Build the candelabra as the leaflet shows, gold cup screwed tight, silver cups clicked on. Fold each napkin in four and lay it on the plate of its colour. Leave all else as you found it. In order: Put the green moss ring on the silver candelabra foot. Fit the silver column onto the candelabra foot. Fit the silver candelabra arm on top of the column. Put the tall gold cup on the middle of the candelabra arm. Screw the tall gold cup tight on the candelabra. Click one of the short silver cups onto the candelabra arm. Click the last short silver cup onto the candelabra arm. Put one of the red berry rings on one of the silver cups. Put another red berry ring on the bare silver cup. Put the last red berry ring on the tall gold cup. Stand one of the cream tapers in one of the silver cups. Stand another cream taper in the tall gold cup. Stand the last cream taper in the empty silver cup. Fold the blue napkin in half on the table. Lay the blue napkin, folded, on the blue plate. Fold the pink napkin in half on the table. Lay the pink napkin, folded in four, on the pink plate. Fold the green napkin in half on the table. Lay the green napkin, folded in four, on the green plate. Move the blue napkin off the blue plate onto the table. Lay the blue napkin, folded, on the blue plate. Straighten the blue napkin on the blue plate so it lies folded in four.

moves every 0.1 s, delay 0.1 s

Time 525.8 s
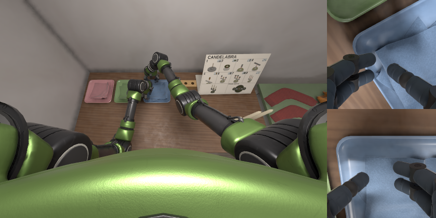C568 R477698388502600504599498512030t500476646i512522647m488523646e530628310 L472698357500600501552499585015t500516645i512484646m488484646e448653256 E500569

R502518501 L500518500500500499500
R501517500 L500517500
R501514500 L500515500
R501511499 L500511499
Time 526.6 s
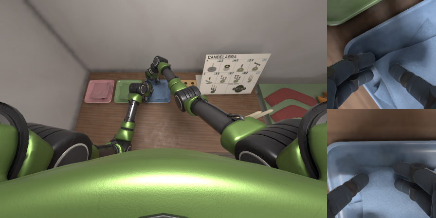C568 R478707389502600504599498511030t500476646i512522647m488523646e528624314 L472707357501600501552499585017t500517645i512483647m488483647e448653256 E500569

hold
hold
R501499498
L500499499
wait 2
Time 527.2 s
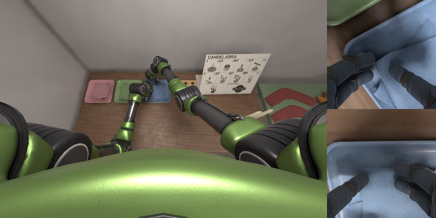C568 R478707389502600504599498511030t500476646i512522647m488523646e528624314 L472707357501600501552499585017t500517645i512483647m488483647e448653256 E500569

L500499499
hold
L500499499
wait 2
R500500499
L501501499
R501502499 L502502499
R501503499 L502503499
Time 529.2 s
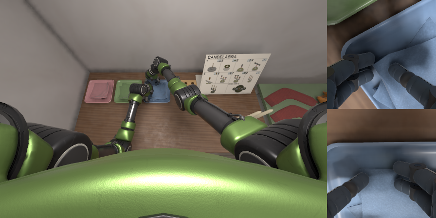C568 R478708389502600504599498511029t500476645i512522647m488522646e528623315 L472708357501600501552499585017t500517645i512483647m488483647e448653256 E500569

Rt500509498i500492498m500493499 Lt500501501
L501500499
R500500499t500503499i500497499m500497499 L501501499
Ri500499500m500499500
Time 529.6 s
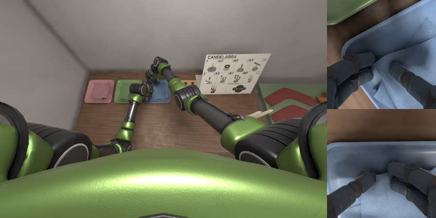C568 R478709389502600504599498511016t500483643i512516645m488517645e528623314 L472708357501600501552499585017t500518646i512483647m488483647e448653256 E500569

R500500499t500498501i500501501 L500502499
Rm500501501 Lt500501500
Rt500498501i500501501m500502501
Rt500498501
Ri500501500m500502501
Rt500498501
Ri500501500
Lt500502501
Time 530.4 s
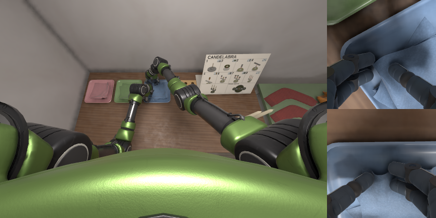C568 R477709389502600504599498511019t500481645i512517646m488517645e528623315 L472708357501600502552498585017t500517645i512483647m488483647e448653256 E500569

Rm500502501
Rt500503499i500497499m500498500 Lt500496500i500505500m500505500
Rt500513495i500489497m500490498
Rt500524488i500481492m500482493 Lt500495500i500505500m500506500
Rt500527485i500478490m500478490 Lt500496500i500505500m500506500
Rt500520489i500482492m500482492 L500501498t500496501i500505500m500506500
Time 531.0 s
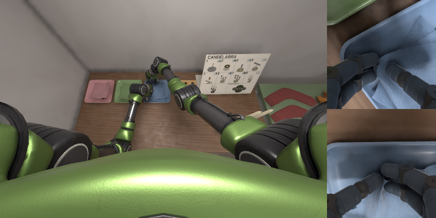C568 R478709389502600504599498511000t500496638i512505642m488507643e528623315 L472708357501600502552498585008t500513645i512488647m488488647e448653256 E500569

Rt500515492m500484493 Lt500496501i500505500m500506500
Lt500496501i500505500m500506500
Rt500515492i500488494m500483492 Lt500494500i500505500m500506500
Ri500487494m500482492 Lt500499499i500506499m500506499
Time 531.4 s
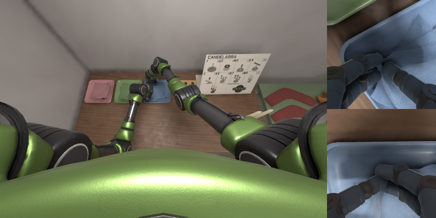C568 R478709389502600504599498511000t500498638i512502641m488507643e528623315 L472708357501600502552498585000t500510646i512493647m488494647e448653256 E500569

Rt500516491 Lt500499499i500506500
Lt500488495i500508497m500509496
R501499499t500517490i500486493m500481491 Lt500476487i500516491m500517490
Lt500466478i500523484m500525484
Rm500481490 Lt500467478i500524484m500526484
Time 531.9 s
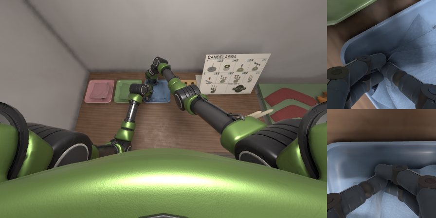C568 R478709389502600504599498511000t500498639i512501642m488507644e528623315 L472708357501600502552498585000t500508645i512497647m488498647e448653256 E500569

Rt500518489i500486492m500480490
Li500523486m500524485
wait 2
Rt500517490i500487493m500481490
Rt500506497i500497498m500491496
Rt500488504i500514503m500508501
Rt500478506i500522504m500517502
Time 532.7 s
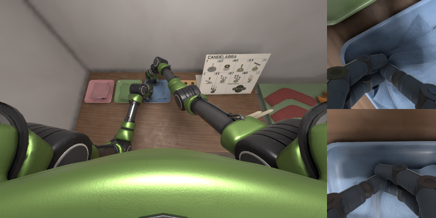C568 R478709389502600504599498511000t500498640i512502643m488507645e528623315 L472708357501600501552498585000t500507645i512498646m488499646e448653256 E500569

Rt500475506i500520503m500519502
Rt500483503m500518502
Rt500493501m500514502
Rm500510501
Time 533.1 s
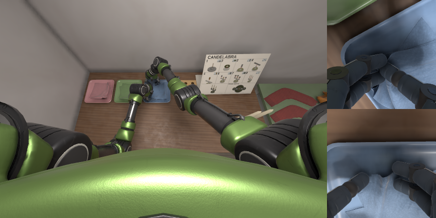C568 R478709389502600504599498511031t500475645i512522646m488523646e528623315 L472708357501600501552498585000t500507645i512498646m488499646e448653256 E500569

Rt500498501
Rm500505501
Rm500503501
R501499499m500501501
R500497498t500499500m500499501
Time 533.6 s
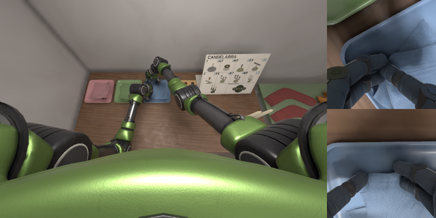C568 R478708389502600504599498511035t500474646i512523646m488529647e528623315 L472708357501600501552498585000t500507645i512498646m488499646e448653256 E500569

R499494497500499500500m500498501
R499493497500497500500t500501500m500497500
R498493496500495500500m500496500
R498495496500494500500m500496499
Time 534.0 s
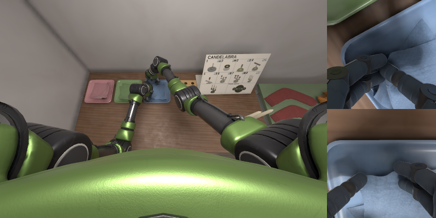C568 R477707389502600503599498512034t500474646i512523646m488527647e528624314 L472708357501600501552498585000t500507645i512498646m488499646e448653256 E500569

R498496495500493500500t500501500
R498497495500493500500
R498497495500494500500
R498498495499495500500
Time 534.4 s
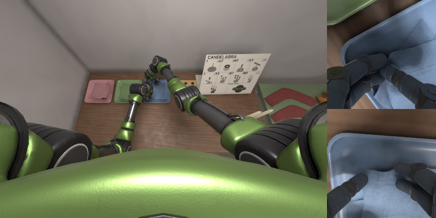C568 R477706387502600504598498519032t500475646i512523646m488524647e528624314 L472708357501600501552498585000t500507645i512498646m488499646e448653256 E500569

R499498496499496500500
R500498497500497500500
hold
R501499498500499500500
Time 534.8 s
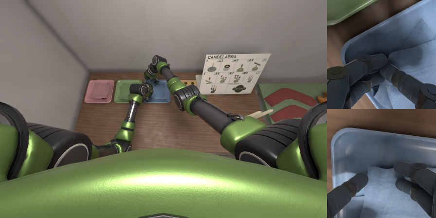C568 R476706386501600503597498524032t500475646i512523646m488524647e527623314 L472708357501600501552498585000t500507645i512498646m488499646e448653256 E500569

hold
hold
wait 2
R501500499500499500500
R503501498500498500500
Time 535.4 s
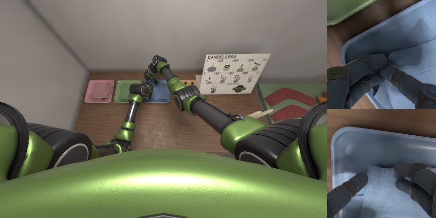C568 R476706386502600503597498525032t500475646i512523646m488524647e527624314 L472708357501600501552498585000t500507645i512498646m488499646e448653256 E500569

R504502498500497500500
R505502497500497500500
R506502497500496500500
R506503498500496500500
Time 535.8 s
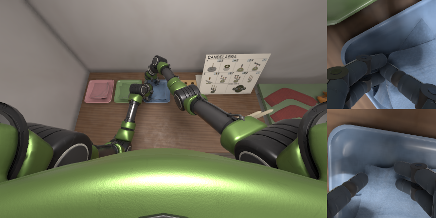C568 R477707386502600503596498527032t500475646i512523646m488524647e528623315 L472708357501600501552498585000t500507645i512498646m488499646e448653256 E500569

R505504498
R503504498500498500500
R502504498
R501503499
